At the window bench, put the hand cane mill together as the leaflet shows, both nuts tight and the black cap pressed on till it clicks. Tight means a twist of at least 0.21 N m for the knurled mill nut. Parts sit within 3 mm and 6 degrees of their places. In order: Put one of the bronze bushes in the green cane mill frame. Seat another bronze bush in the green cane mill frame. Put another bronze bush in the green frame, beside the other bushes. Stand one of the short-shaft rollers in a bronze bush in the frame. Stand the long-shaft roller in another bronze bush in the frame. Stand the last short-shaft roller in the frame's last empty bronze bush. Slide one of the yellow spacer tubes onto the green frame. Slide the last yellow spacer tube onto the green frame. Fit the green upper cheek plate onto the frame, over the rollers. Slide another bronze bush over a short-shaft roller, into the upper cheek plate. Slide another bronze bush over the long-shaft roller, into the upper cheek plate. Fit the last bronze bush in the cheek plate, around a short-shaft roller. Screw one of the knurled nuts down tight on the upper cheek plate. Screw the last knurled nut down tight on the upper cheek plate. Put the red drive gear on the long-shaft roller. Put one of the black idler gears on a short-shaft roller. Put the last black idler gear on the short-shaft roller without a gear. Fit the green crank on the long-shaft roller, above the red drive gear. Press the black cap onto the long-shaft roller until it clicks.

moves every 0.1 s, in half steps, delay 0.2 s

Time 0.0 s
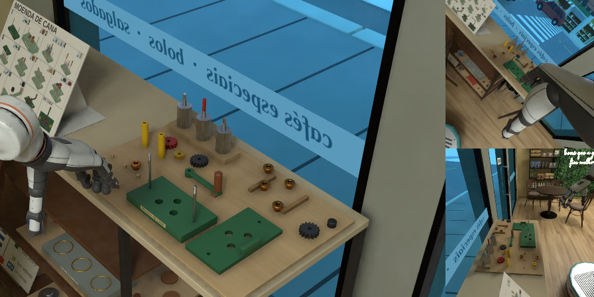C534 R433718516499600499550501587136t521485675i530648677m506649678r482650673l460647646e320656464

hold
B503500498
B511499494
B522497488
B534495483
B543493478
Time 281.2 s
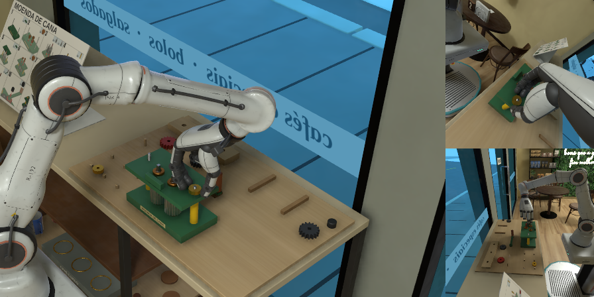C534 R496754582499600499419500559036t521538677i533595678m509595678r486557594l470555584e433662533

Rt500499500i500494500m500495500
Rt500499500i500494500m500495500
Ri500497500m500495500
R499500498499506498500t500507499i500496499m500498499
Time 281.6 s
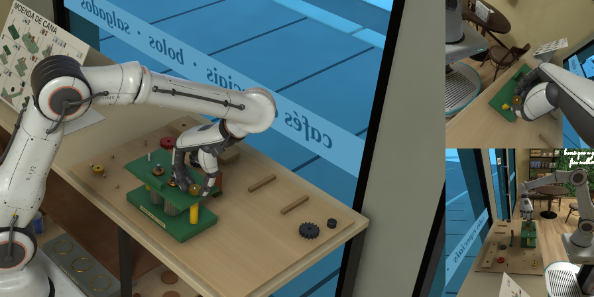C534 R496754582499600499419500559025t522542677i533588679m509588678r486557594l470555584e433662533

R499500498499532498500t501519495i499491496m499493496r500500497l501501497
R499500496501562498500t503529491i498486495m499488494r500500496l501501496
R499500498501586498500t504531489i497485494m499486493r500500496
R497498497501596498500t504531490i497485495m499486494r500500496l501501496
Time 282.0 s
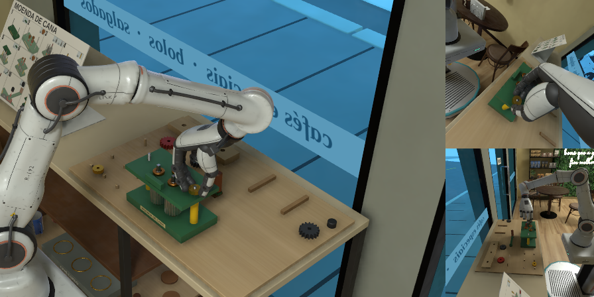C534 R496754582499600498425501566022t521542677i534585678m509586678r486557593l470556584e431661532

R497498497503596497500r500500496
R497498497503594497500t505530490r500501496l500501497
R496498499501588496500r500501496l500501497
R496498499499580496500
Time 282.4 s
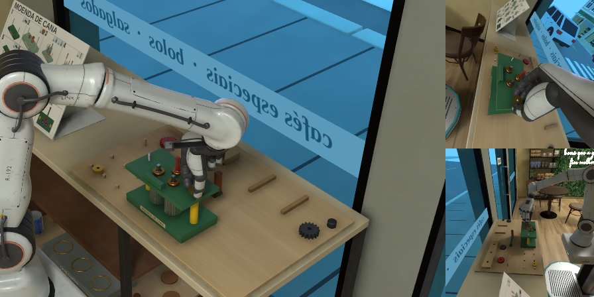C534 R496755582497600498483501599019t520544676i534584678m508586677r486557587l470557579e413656525

R496498499500572494500r499501496l500501497
R496498499502562494500
R496500499501554496500m500485494r499501497l500501497
R496500499499548498500
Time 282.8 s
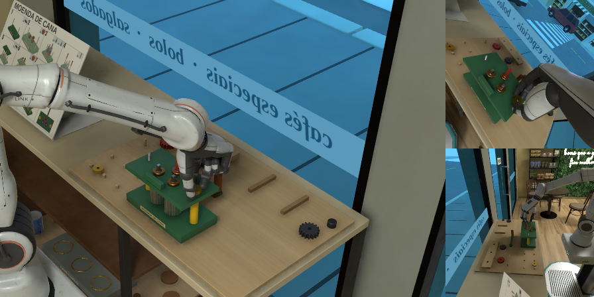C534 R496755582498600499543502590019t520544676i534584678m508586677r486558583l470558575e395655520

R496500499499544498500t506529490r500502498
R496500499499540498500
R496500499498538499500
R496500499500538500500
